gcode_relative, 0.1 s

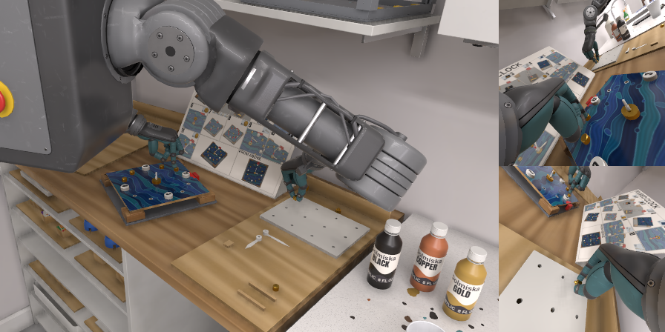R 497 -394 950, 15 -14 -98, 66 75 -1, 3, tips 15 33 124, 17 56 126, 6 45 63, -10 43 56. L 559 -29 952, 7 -33 -94, -19 92 -34, 0, tips 21 -44 80, 17 -48 124, 7 -44 74, -10 -40 66. Base. Camera -503 -438 1522, 88 15 -45, 20 -98 6

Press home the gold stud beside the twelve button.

T1 G91 G1 X-6.1 Y9.4 Z0.2 A-1.2 B-1.2 C-1.6 S0.0
T2 G91 G1 X0.0 Y-0.6 Z4.3
